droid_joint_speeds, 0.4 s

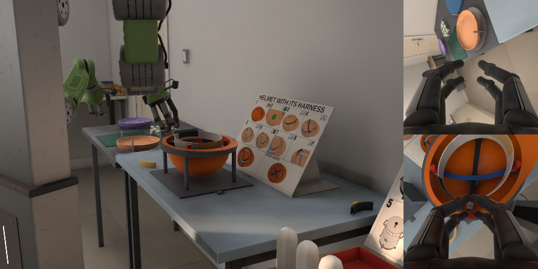R joints -49 21 43 40 95 148 -43, 473 111 1001, 18 -38 -91, -91 -42 0, 0, tips 18 -7 146, 18 6 146, -18 15 147, -18 -13 147. L joints 37 -30 46 100 158 78 152, 463 489 1031, 61 46 -64, -57 -31 -76, 25, tips 19 20 147, 18 -21 147, -18 -21 147, -18 21 147. Torso joints 804. Base. Camera -553 -921 1293, 74 64 -22, 65 -76 -2

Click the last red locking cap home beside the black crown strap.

[0.03, -0.02, 0.02, 0.02, 0.01, -0.01, -0.03, 1.00, 0.000, 0.000, 0.000, 0.000, 0.000, 0.000, 0.000, 0.000, 0.000, 0.000, 0.000, 0.000, 0.00, 0.00, 0.00, 0.00, 0.00, 0.00, 0.00, 0.80, 0.000, 0.000, 0.000, 0.000, 0.000, 0.000, 0.000, 0.000, 0.000, 0.000, 0.000, 0.000, 0.000, 0.000, 0.000, 0.000]
